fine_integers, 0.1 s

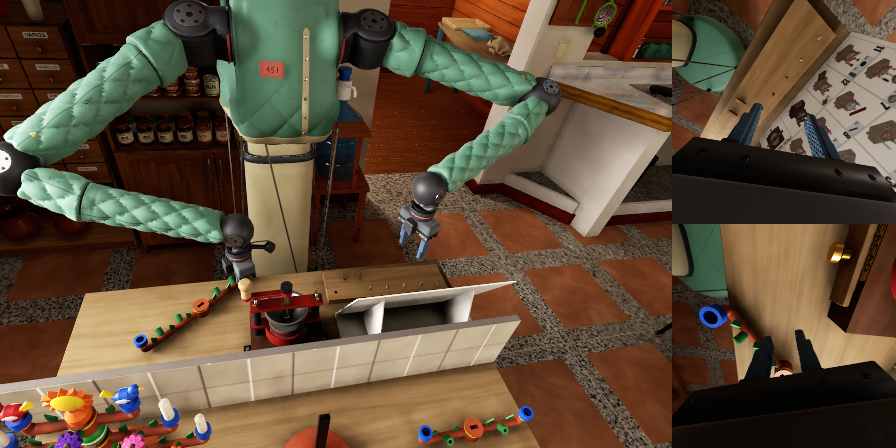R 473 -165 92, 1 0 -100, 95 32 1, 31. L 499 325 211, 0 0 -100, 91 41 0, 61. Base. Camera 1236 -126 975, -73 21 -65, 21 97 9
47323,-16486,9202,18285,25513,81,3134,49923,32465,21129,-17024,-26340,-26,6067,0,0,0

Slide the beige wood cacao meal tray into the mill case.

47853,-22485,8661,15930,27054,53,6126,49901,32472,21142,-17025,-26339,-22,6067,1,2,1
